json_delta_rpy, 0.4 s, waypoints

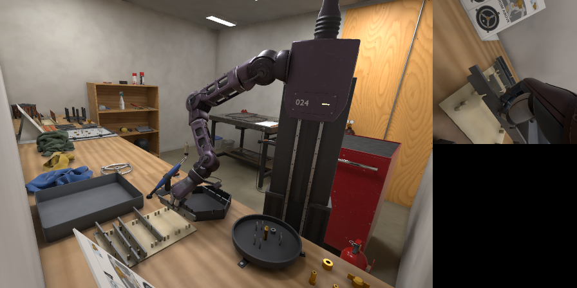R 247 -387 84, -6 -34 -94, 96 -29 5, 0, tips 13 34 104, 21 44 105, 5 45 105, -8 33 50, -17 32 45. Base. Camera 796 7 521, -87 -40 -27, -43 90 6

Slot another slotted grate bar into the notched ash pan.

{"arm": {"position": {"x": -51.2, "y": 19.0, "z": 13.5}, "rotation": {"roll": -1.3, "pitch": -1.1, "yaw": 24.6}, "thumb": {"thumb_x": 4.9, "thumb_y": 32.4, "thumb_z": -19.5}, "index": {"index_x": -5.5, "index_y": -16.1, "index_z": -8.8}, "middle": {"middle_x": -1.4, "middle_y": -17.0, "middle_z": -10.2}, "ring": {"ring_x": -0.1, "ring_y": 0.2, "ring_z": -0.4}, "little": {"little_x": 0.5, "little_y": -0.1, "little_z": 0.7}}, "base": {"forward": 0.1, "left": 0.1, "turn_left": 0.0}}
